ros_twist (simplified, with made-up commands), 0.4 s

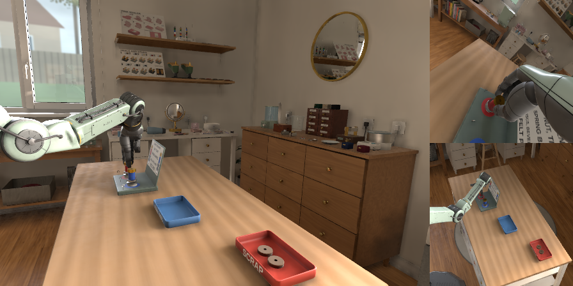R 355 657 83, 0 0 -100, -31 95 0, 20, tips 18 35 149, 31 74 151, 8 74 149, -13 51 67. Base. Camera 698 -331 345, 0 98 -18, 100 0 2

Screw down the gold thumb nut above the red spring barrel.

twist: {linear: {x: -0.001, y: 0.000, z: 0.000}, angular: {x: 0.01, y: -0.01, z: -1.00}}
gripper: {position: 0.005}
thumb: {thumb_x: 0.004, thumb_y: 0.001, thumb_z: 0.000}
index: {index_x: 0.000, index_y: 0.000, index_z: 0.000}
middle: {middle_x: 0.000, middle_y: 0.000, middle_z: 0.000}
ring: {ring_x: 0.000, ring_y: 0.002, ring_z: 0.000}
cmd_vel: {linear: {x: 0.000, y: 0.000}, angular: {z: 0.000}}
